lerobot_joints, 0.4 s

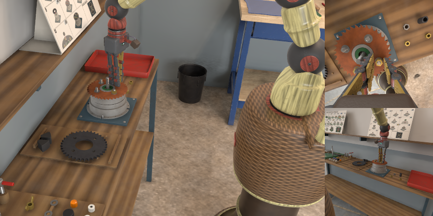R joints 7 26 28 76 1 50 12, 661 -47 125, 0 -1 -100, -35 -94 1, 24. Torso joints 247. Base. Camera 373 1166 800, 7 -84 -54, -99 -12 6
{"j1.pos": 7.1, "j2.pos": 26.3, "j3.pos": 28.0, "j4.pos": 75.8, "j5.pos": 1.4, "j6.pos": 50.4, "j7.pos": 12.3, "grip.pos": 19, "t1.pos": 246.9, "forward.pos": 0.0, "left.pos": 0.0, "turn_left.pos": 0.0}

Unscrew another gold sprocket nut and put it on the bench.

{"j1.pos": 7.2, "j2.pos": 26.5, "j3.pos": 28.0, "j4.pos": 75.6, "j5.pos": 1.5, "j6.pos": 50.9, "j7.pos": 63.7, "grip.pos": 19, "t1.pos": 246.8, "forward.pos": -0.1, "left.pos": 0.0, "turn_left.pos": 0.0}
